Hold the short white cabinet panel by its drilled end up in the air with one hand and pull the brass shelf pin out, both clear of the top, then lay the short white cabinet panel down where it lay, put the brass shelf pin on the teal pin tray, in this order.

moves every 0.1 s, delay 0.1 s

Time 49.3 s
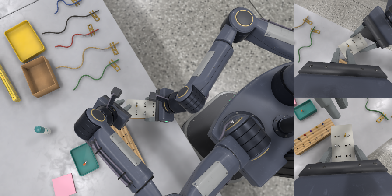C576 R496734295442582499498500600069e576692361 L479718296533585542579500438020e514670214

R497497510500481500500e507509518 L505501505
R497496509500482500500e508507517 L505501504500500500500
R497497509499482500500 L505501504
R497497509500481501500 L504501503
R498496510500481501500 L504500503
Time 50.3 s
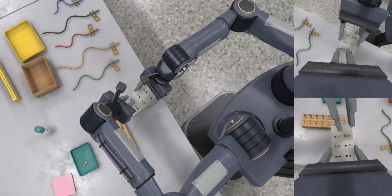C576 R493731305457582462434500575069e581699372 L482720300533585542579500439020e513670215

R499497509500484501500 L503500501
R500497505500490501500
hold
R501499500500499500500 L501499500
hold
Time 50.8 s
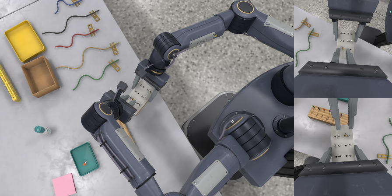C576 R492731308464582455421500562069e580700371 L482720300533585542579500439020e513670215

hold
L503504503
L505509506
L506510506
L505509505
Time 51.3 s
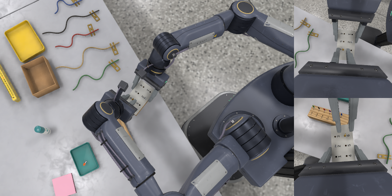C576 R492731308465582454421500562069e580700371 L483723302533585542579500439020e512671216

L504507504
L503504503500500500480
L502502502
hold
hold
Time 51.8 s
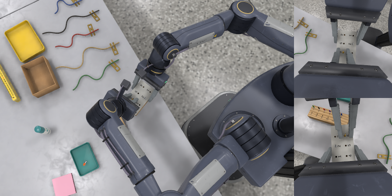C576 R492731308465582454421500562069e580700371 L484726304533585542579500439005e512672216

hold
hold
hold
hold
L502498500500508501500
L502496500500517501500e487511512
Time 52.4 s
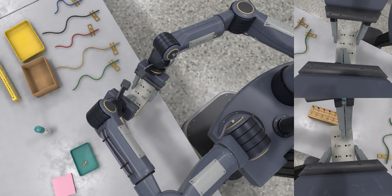C576 R492731308464582454421500562069e580700371 L485726304534585540576500435000e511673217

L502496500500520500500
L502497500500520500500
L502498499500520500500
L502498499500517500500
L501498500500503500500
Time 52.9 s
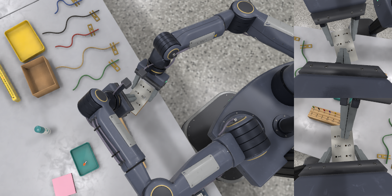C576 R492730308464581454421500562069e580700371 L485725303546585525549499413000e504677225

L501497501500489500500
L501497500500482500500
L501497500501480501500
L500497501501480501500
L500497501500480500500e513493486
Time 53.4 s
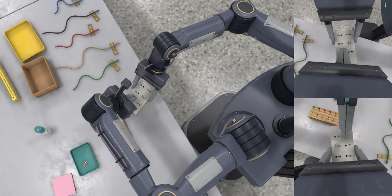C576 R492730308464581454421500561069e581700371 L485725304536585538572500431000e510673218

L500497501500480500500
L500497500500480500500
L500497500500480500500
L500498500500481500500
L500499500500481500500
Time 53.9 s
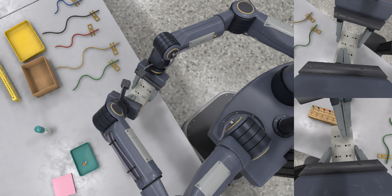C576 R492731308465582455421500562069e580700371 L484724304521585548592500461000e518667212

L501499500500481500500e515487492
L501498500500480501500
L500498500500480501500
L500499500501480500500
L500500499501481500500
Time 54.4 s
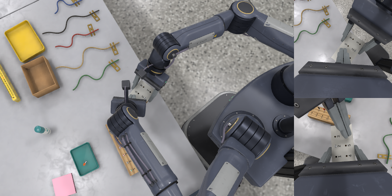C576 R492731308465582455421500562070e580700371 L484724304502585552600500497000e526657210

L501499499500480500500e515478505
L501498500500480500500
L501498500500481501500
L501498499500482501500
L501498500500488500500e511479515
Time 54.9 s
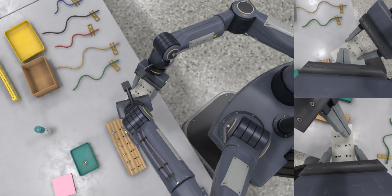C576 R492731308465582454421500562069e580700371 L483724304483585550595500532000e535643216

hold
hold
L501499499
R502498499 L501498499
R503499495 L499492497e504496502
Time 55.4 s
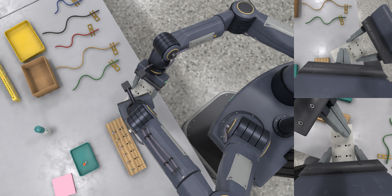C576 R492731308465582454421500562069e580700371 L483724304481585549593500536000e536641217

R505501491500501500500 L496486494e508492503
R506502488500505500500 L488485487500497500500
R505502488500510500500e500501500 L480488480500492500500
R504502489500515501500e500499500 L474492473500489500500
R504501490500518501500e500495501 L471495471500487501500
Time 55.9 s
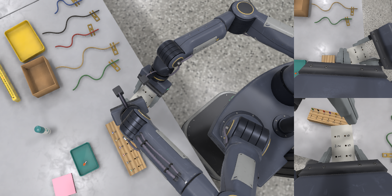C576 R494732302459582460431500572069e580700371 L474718295477585547589500545000e540638217

R504500492500519501500e499491499 L471500470500485501500
R504501492500519500500e497492495 L470503470500485501500
R503501492500519500500 L471505470500485500500
R504502492500519500500 L472507470500485500500
R504501492500519501500 L471508470500485501500e492498508
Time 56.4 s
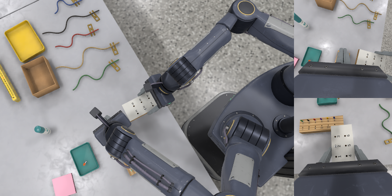C576 R495733298447582477459500591069e579695369 L458720280465585539574500567000e539639217

R504501492500520501500 L471508470500485501500e490499509
R505501492500519500500 L472508471499485501500e489501509
R505501492500519500500 L472511469499485500500e487504507
R505501493500519500500 L474514471500486501500
R505501493500520500500 L476517473500487501500
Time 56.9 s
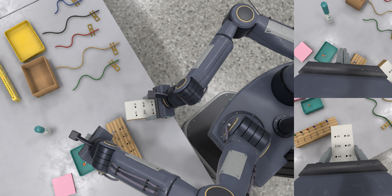C576 R497735294442582497494500600069e575691360 L442727264455585528554500584000e533640221

R505501492500519501500 L480520478500492501500
R506501492500519501500 L484523482500497500500
R506502492500519500500 L488523486
R506501492500519500500e493501472 L492520491
R506501493500520500500 L495516494
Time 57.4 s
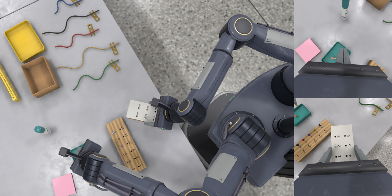C576 R499736290445581517529500596069e572689347 L433738255453585525547500588000e525650218

R506501493500519501500 L497512496
R507502492501519501500 L500506498
R507502492501519500500 L501502500
R507502492500519500500
R507505492500518501500
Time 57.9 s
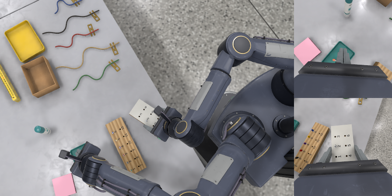C576 R501737286454581536561499579069e570689332 L432742254453585525547500588000e523652217

R507514490500512501500
R506522489
R504523493
R502518497
R502511499
